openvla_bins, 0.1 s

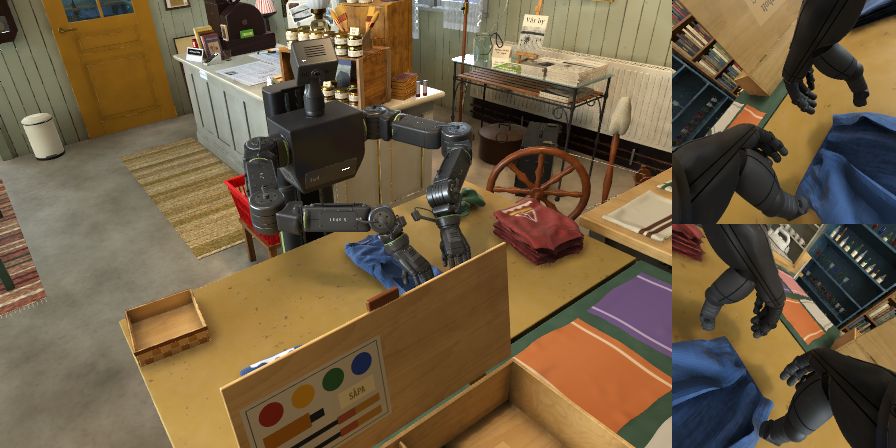R 210 157 1302, 8 85 51, 77 27 -57, 53, tips 12 6 104, 18 72 106, 3 72 105, -11 73 102, -24 75 92. L 302 123 1346, 8 85 51, -19 -49 85, 52, tips 12 -7 105, 18 -72 105, 3 -72 106, -10 -72 102, -24 -74 92. Base. Camera 888, -8 -85 -52

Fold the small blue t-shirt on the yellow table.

127 130 129 128 127 127 168 128 128 128 128 128 128 128 128 128 128 128 128 128 128 128 129 130 129 128 129 129 167 128 128 128 128 128 128 128 128 128 128 128 128 128 128 128 128 128 128
